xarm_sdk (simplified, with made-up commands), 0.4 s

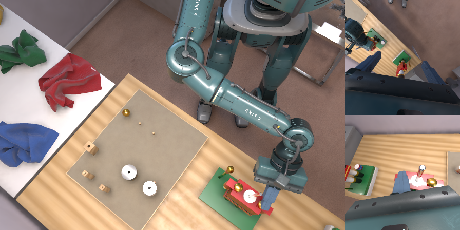R 638 -34 1027, 70 -12 -71, -18 -98 -1, 0. L 512 205 1316, 0 0 -100, 0 100 0, 110. Base. Camera 686 -264 1767, -34 -4 -94, -11 99 0
right.set_servo_cartesian([637.6, -33.9, 1027.3, -179.5, -44.9, -10.5])
right.set_gripper_position(0)
left.set_servo_cartesian([512.1, 205.2, 1315.5, -180.0, 0.2, -180.0])
left.set_gripper_position(850)
base.move(0.0, 0.0, 0.0)

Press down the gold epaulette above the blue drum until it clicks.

right.set_servo_cartesian([635.7, -34.1, 1010.4, -179.7, -44.5, -10.3])
left.set_servo_cartesian([512.6, 204.9, 1315.1, -180.0, 0.1, -180.0])
base.move(0.2, -0.1, 0.0)
